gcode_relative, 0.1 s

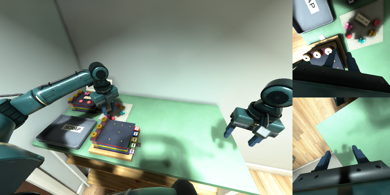R 434 -240 938, 1 0 -100, 16 99 0, 68. L 440 314 921, -2 0 -100, 90 -44 -1, 34. Base. Camera 112 24 1310, 76 22 -61, 28 -96 0

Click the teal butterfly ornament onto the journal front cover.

T2 G91 G1 X16.5 Y-0.8 Z-5.1 A0.2 B-0.1 C12.0 S34.4
